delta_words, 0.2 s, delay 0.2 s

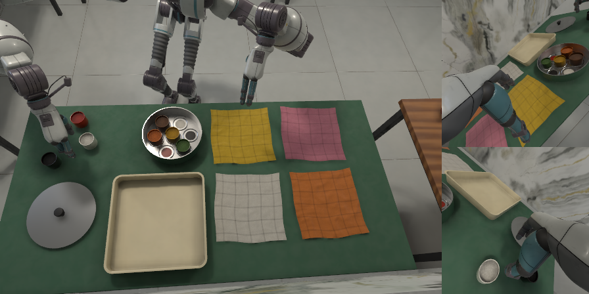R -495 923 437, 1 100 0, 28 0 -96, 50, tips 21 10 153, 21 106 154, 9 54 93. L 149 839 653, 0 100 0, 22 0 98, 119, tips 21 13 152, 30 -130 154, 6 -130 154. Base. Camera 1850, 5 90 42, 100 -5 0

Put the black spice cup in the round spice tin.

R left 83 down 2 near 24 tipnear 1 open 3t500498500i500501500m500500499 L right 0 tipaway 0
